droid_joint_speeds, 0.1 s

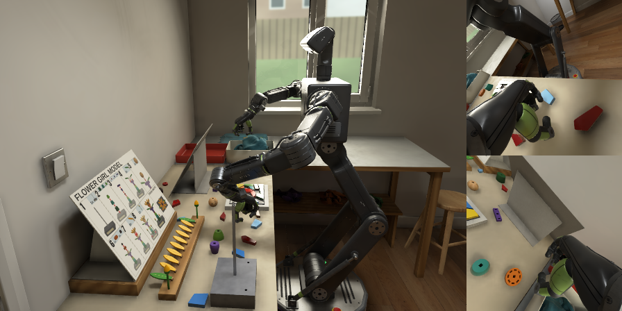R joints 38 85 -49 130 61 -51 33, 396 -298 966, 1 0 -100, 95 32 1, 21, tips 16 21 107, 17 72 108, 6 43 74, -10 40 66, -22 39 60. L joints 54 66 -81 85 111 -84 -124, 333 361 813, 0 -1 -100, 71 71 0, 20, tips 16 -22 106, 17 -71 108, 7 -44 74, -10 -40 66, -22 -39 60. Torso joints 460. Base. Camera 249 1473 1438, 11 -94 -31, -99 -11 -2

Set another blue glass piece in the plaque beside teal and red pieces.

[0.00, 0.00, 0.00, -0.01, -0.01, 0.01, 0.00, 0.78, 0.000, 0.000, 0.000, 0.000, 0.000, 0.000, 0.000, 0.000, 0.000, 0.000, 0.000, 0.000, 0.000, 0.000, 0.000, 0.27, 0.06, -0.33, -0.87, 0.31, -0.10, -0.54, 0.79, 0.000, 0.000, 0.000, 0.000, 0.000, 0.000, 0.000, 0.000, 0.000, 0.000, 0.000, 0.000, 0.000, 0.000, 0.000, 0.003, 0.000, 0.000, 0.00]
